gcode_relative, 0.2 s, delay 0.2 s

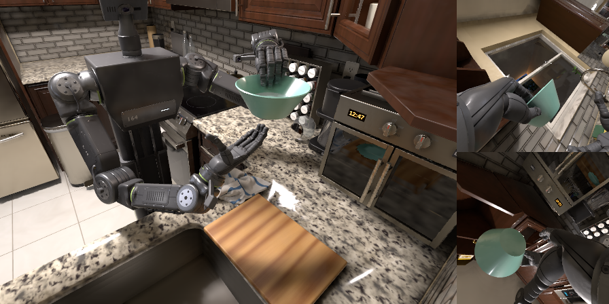R 553 53 370, -7 12 99, 18 98 -10, 81, tips 12 -31 89, 18 110 90, 3 111 91, -11 111 88, -26 105 70. L 546 129 454, 61 -46 -65, -48 44 -76, 0, tips 14 -35 104, 17 -47 106, 3 -46 105, -10 -50 102, -22 -55 91. Camera 915 -245 628, -66 49 -57, 59 80 1

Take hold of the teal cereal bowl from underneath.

T1 G91 G1 X8.1 Y5.4 Z0.7 A1.6 B0.3 C0.1 S80.6
T2 G91 G1 X-0.3 Y-1.6 Z2.0 A0.1 B0.0 C0.5 S0.0
